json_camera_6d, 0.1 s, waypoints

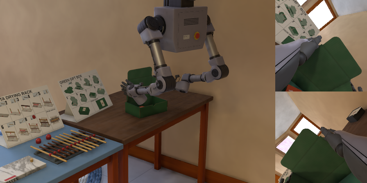R 113 -69 2723, -98 4 -17, -17 -31 93, 28, tips 56 104 75, 30 143 97, 5 151 105, -20 145 98, -44 122 85. L -7 -41 2629, 38 -28 88, 93 14 -35, 30, tips 55 -104 74, 30 -143 97, 5 -153 102, -20 -144 98, -44 -122 85. Base. Camera 1707, 0 -96 -28
{"right": {"position": [0.113, -0.069, 2.723], "rotation": [0.017, -0.949, -0.314, -0.175, -0.312, 0.934], "gripper": 0.028, "thumb": [0.056, 0.104, 0.075], "index": [0.030, 0.143, 0.097], "middle": [0.005, 0.151, 0.105], "ring": [-0.020, 0.145, 0.098], "little": [-0.044, 0.122, 0.085]}, "left": {"position": [-0.007, -0.041, 2.629], "rotation": [0.024, -0.951, -0.307, 0.926, 0.137, -0.353], "gripper": 0.030, "thumb": [0.055, -0.104, 0.074], "index": [0.030, -0.143, 0.097], "middle": [0.005, -0.153, 0.102], "ring": [-0.020, -0.144, 0.098], "little": [-0.044, -0.122, 0.085]}, "base": [0.000, 0.000, 0.000]}

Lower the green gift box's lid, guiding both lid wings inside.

{"right": {"position": [0.095, -0.062, 2.707], "rotation": [0.036, -0.941, -0.336, -0.106, -0.338, 0.935], "gripper": 0.027, "thumb": [0.056, 0.104, 0.075], "index": [0.030, 0.143, 0.097], "middle": [0.005, 0.154, 0.100], "ring": [-0.020, 0.145, 0.097], "little": [-0.044, 0.122, 0.086]}, "left": {"position": [0.013, -0.044, 2.643], "rotation": [0.045, -0.944, -0.326, 0.949, 0.142, -0.280], "gripper": 0.030, "thumb": [0.056, -0.104, 0.075], "index": [0.030, -0.143, 0.097], "middle": [0.005, -0.154, 0.102], "ring": [-0.020, -0.144, 0.098], "little": [-0.045, -0.122, 0.086]}, "base": [0.000, 0.000, 0.000]}
